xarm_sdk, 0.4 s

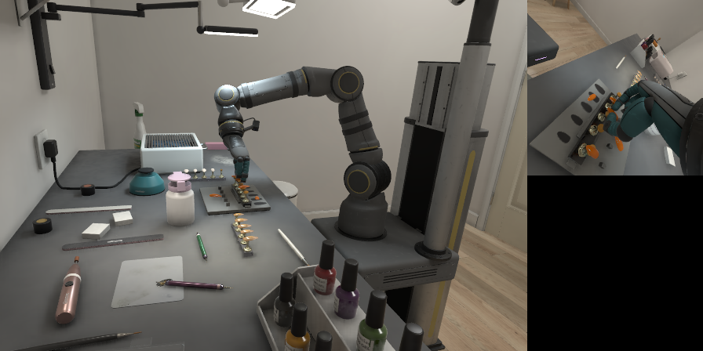R 421 -2 799, 0 1 -100, -1 100 1, 1, tips 15 28 90, 15 48 91, 6 37 55. Base. Camera 611 813 1093, -28 -91 -31, -96 28 4
arm.set_servo_cartesian([420.9, -2.4, 798.8, 179.6, 0.0, -179.3])
arm.set_gripper_position(16)
arm.move_thumb(14.9, 28.3, 89.9)
arm.move_index(15.4, 47.6, 91.3)
arm.move_middle(5.5, 37.3, 55.4)
base.move(0.0, 0.0, 0.0)

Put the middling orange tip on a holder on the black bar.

arm.set_servo_cartesian([418.5, -0.9, 793.0, 177.0, 0.1, -174.3])
arm.set_gripper_position(0)
arm.move_thumb(15.0, 31.2, 88.8)
arm.move_index(15.4, 44.8, 89.9)
arm.move_middle(5.5, 37.3, 55.3)
base.move(0.1, -0.1, 0.0)
